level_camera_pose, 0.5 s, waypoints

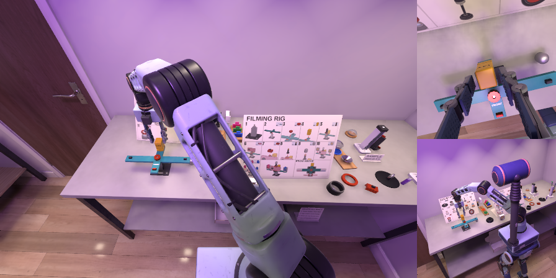R -234 544 533, 0 100 1, 100 0 -3, 46. Base. Head 0 46. Camera 695, 0 72 70, 100 0 0
R442636383500600501600500497046 B500500500 E500500

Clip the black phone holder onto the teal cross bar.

R462628370500600501599500488043
